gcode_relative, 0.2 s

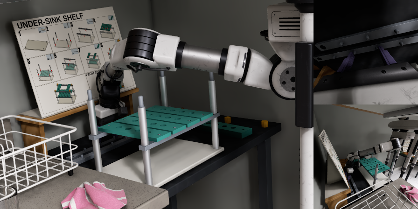R 902 20 889, 26 -1 -96, -1 100 -1, 72. Base. Camera -320 1098 1406, 65 -72 -25, -75 -65 -9

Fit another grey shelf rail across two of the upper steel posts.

G91 G1 X0.1 Y0.0 Z7.0 A0.0 B0.0 C0.0 S62.7
